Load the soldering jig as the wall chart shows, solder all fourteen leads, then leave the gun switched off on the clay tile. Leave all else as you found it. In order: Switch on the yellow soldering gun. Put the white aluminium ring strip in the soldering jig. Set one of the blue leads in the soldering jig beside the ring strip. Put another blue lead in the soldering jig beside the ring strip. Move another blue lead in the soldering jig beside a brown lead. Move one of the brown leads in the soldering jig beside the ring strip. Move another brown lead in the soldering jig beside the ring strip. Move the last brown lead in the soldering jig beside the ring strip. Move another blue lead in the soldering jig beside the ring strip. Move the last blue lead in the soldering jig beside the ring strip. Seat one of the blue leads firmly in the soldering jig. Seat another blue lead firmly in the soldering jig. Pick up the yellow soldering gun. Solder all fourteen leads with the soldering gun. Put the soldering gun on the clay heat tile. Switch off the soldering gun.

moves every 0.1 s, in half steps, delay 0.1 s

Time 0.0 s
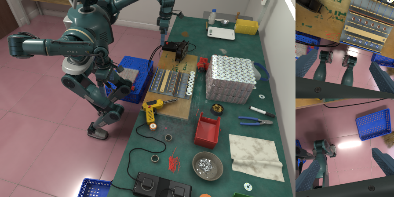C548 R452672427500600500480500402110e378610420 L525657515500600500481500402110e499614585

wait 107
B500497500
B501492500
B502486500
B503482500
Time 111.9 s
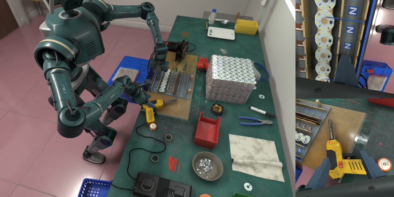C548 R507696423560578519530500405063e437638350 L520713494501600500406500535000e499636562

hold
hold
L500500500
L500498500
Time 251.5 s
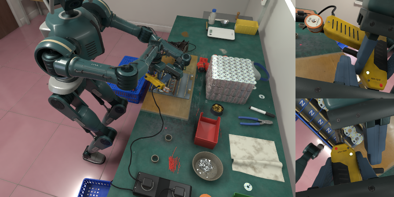C548 R513696469504600503570499429046e480632400 L520693459431525432429499571000e497663537

R500504500 L500506500
R498500499 L498504499
R499500497 L499502497
hold
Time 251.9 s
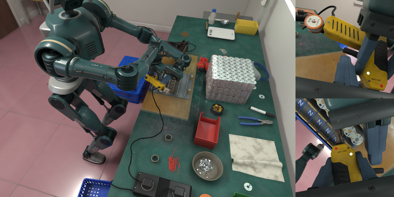C548 R514698469504600503570499429046e480633400 L520694458431525432429499571000e497663535

hold
hold
hold
hold
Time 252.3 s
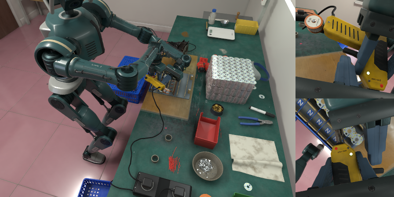C548 R514698469504600503570499429046e480633400 L520694458431525432429499571000e497663535

hold
hold
hold
hold
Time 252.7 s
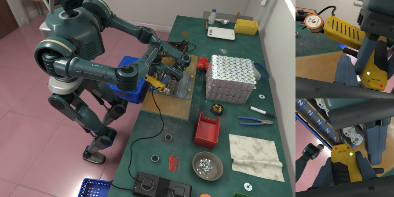C548 R514698469504600503570499429046e480633400 L520694458431525432429499571000e497663535

hold
hold
hold
hold
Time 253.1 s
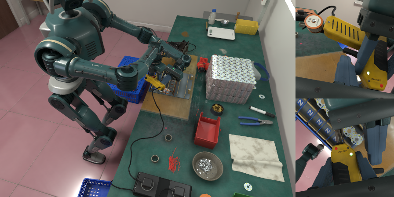C548 R514698469504600503570499429046e480633400 L520694458431525432429499571000e497663535

hold
hold
hold
hold
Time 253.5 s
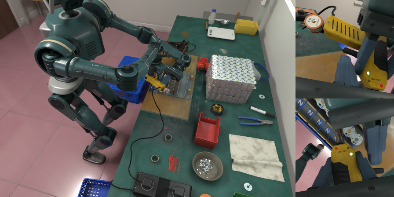C548 R514698469504600503570499429046e480633400 L520694458431525432429499571000e497663535

hold
hold
hold
hold
